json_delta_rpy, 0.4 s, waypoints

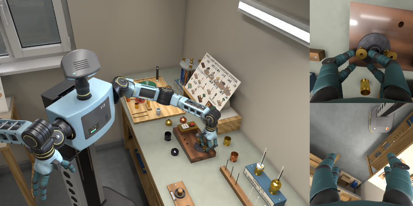R 271 -389 425, 0 0 -100, 0 100 0, 112, tips 19 -66 131, 19 66 131, -19 66 131, -19 -66 131. L 572 382 73, 0 0 -100, -83 56 0, 28, tips 19 22 131, 19 -23 131, -19 -22 131, -19 22 131. Base. Camera 854 -699 1175, -41 69 -59, 86 51 0

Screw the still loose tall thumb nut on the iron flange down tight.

{"right": {"position": {"x": -0.2, "y": 0.4, "z": 0.1}}, "left": {"position": {"x": -0.5, "y": 0.5, "z": -0.2}, "rotation": {"roll": 0.0, "pitch": 0.0, "yaw": 2.2}, "grip": 0.26, "thumb": {"thumb_x": 0.0, "thumb_y": 0.6, "thumb_z": 0.1}, "index": {"index_x": 0.0, "index_y": 0.1, "index_z": -0.1}, "middle": {"middle_x": 0.0, "middle_y": 0.7, "middle_z": -0.8}, "ring": {"ring_x": 0.0, "ring_y": -0.6, "ring_z": -0.9}}, "base": {"forward": -0.2, "left": 0.2, "turn_left": 0.0}}
